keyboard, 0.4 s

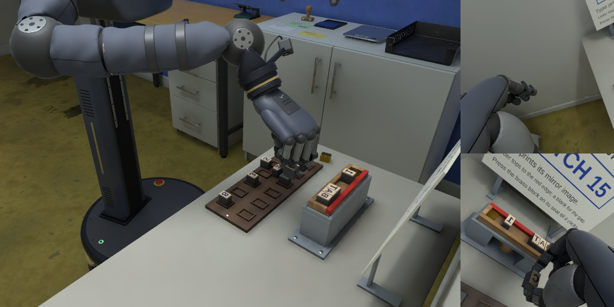R 107 369 533, 0 100 1, 75 0 -66, 7, tips 15 32 124, 15 63 125, 6 44 67, -10 40 60, -21 40 54. L 177 165 905, 0 100 0, -92 0 40, 96, tips 15 12 123, 21 -106 124, 4 -106 125, -13 -107 122, -28 -104 102. Base. Camera 481, 0 54 84, 100 0 0

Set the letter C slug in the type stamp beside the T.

R> d63 r10 s22 x7 middle 0 0 -3 ring 0 1 -2 little -1 1 -2
